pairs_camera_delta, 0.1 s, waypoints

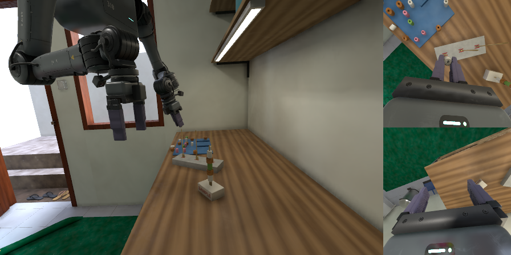R -158 7 459, 6 98 21, 19 -22 96, 94. L -64 -20 910, 35 84 41, 59 14 -80, 17. Base. Camera 394, -6 -98 -21

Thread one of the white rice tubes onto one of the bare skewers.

R: position x=+0 y=+0 z=+0 rotation rx=+0.2 ry=+0.0 rz=-0.1 | L: position x=+4 y=+13 z=+5 rotation rx=+0.1 ry=-0.4 rz=-0.2 grip=-2 | base forward=-1 left=+0 turn_left=+0.0
